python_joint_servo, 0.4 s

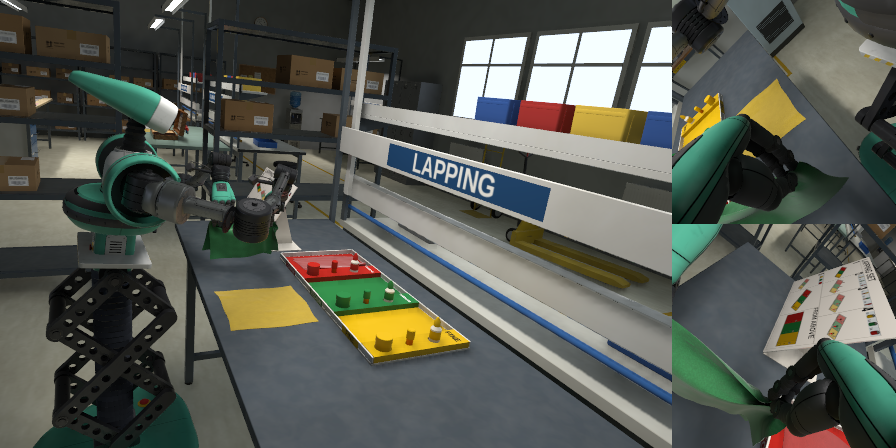R joints 85 39 -71 99 98 -70 -25, 478 -21 1022, 0 0 -100, 14 99 0, 0, tips 14 36 124, 24 45 124, 6 47 123, -10 43 56, -22 42 51. L joints 61 37 -49 131 89 -85 -15, 296 2 1022, 0 0 -100, 15 99 0, 0, tips 16 -38 123, 24 -51 125, 5 -47 125, -10 -43 56, -22 -42 51. Torso joints 263. Base. Camera -117 -1492 1491, 49 83 -27, 87 -48 11
right.servo_j([1.479, 0.675, -1.233, 1.724, 1.716, -1.213, -0.438])
right.gripper.move(0.000)
right.move_thumb(0.014, 0.036, 0.124)
right.move_index(0.024, 0.045, 0.124)
right.move_middle(0.006, 0.047, 0.123)
right.move_ring(-0.010, 0.043, 0.056)
right.move_little(-0.022, 0.042, 0.051)
left.servo_j([1.059, 0.650, -0.859, 2.291, 1.557, -1.481, -0.270])
left.gripper.move(0.000)
left.move_thumb(0.016, -0.038, 0.123)
left.move_index(0.024, -0.051, 0.125)
left.move_middle(0.005, -0.047, 0.125)
left.move_ring(-0.010, -0.043, 0.056)
left.move_little(-0.022, -0.042, 0.051)
torso.move(0.263)
base.move(0.000, 0.000, 0.000)

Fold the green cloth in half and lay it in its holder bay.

right.servo_j([1.480, 0.670, -1.231, 1.713, 1.717, -1.216, -0.443])
right.move_thumb(0.017, 0.051, 0.118)
right.move_index(0.021, 0.039, 0.121)
right.move_middle(0.005, 0.043, 0.121)
right.move_ring(-0.011, 0.043, 0.056)
right.move_little(-0.021, 0.041, 0.052)
left.servo_j([1.057, 0.654, -0.857, 2.302, 1.558, -1.480, -0.263])
left.move_thumb(0.017, -0.052, 0.118)
left.move_index(0.022, -0.044, 0.122)
left.move_middle(0.005, -0.039, 0.120)
left.move_little(-0.021, -0.041, 0.051)
